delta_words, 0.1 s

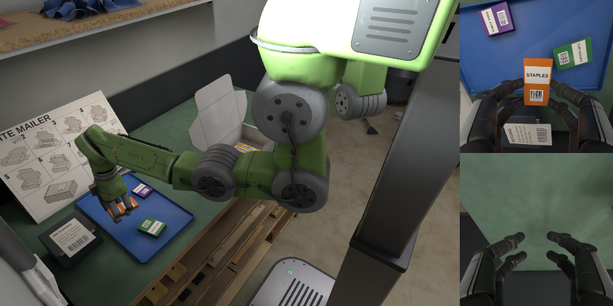R 157 602 1187, -33 91 24, -60 0 -80, 35, tips 18 -26 147, 18 25 146, -18 25 146, -18 -25 146. L -357 635 541, -11 99 3, 70 10 -70, 37, tips 18 27 146, 18 -26 146, -18 -26 146, -18 26 146. Base. Camera 727, -2 62 78, 100 4 0

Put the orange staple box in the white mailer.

R right 3 up 1 near 1 tipaway 0i500500500m500500500r500500500 L right 47 up 17 away 26 cw 13 tipleft 2 close 15t500488497i500518494m500519494r500481494
